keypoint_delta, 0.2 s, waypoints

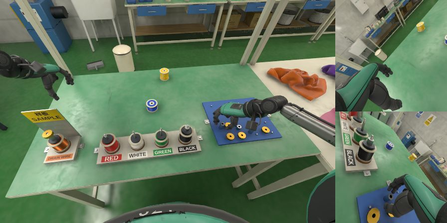R 243 530 358, 0 100 -1, -75 0 67, 33, tips 15 22 125, 24 71 126, 6 71 126, -10 40 66, -22 39 59. L -416 400 438, 0 100 1, -16 1 -99, 74, tips 15 -2 125, 23 -91 125, 7 -91 125, -10 -40 66, -22 -39 59. Base. Head -8 49. Camera 569, 0 78 63, 100 -1 0

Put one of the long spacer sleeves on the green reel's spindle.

R500501499496500504503500498t500504500i500495500m500497500r500500500l500500500 L501500499501500505499500496t500499500i500500500m500500500r500500500l501500499 B500500500 E499500
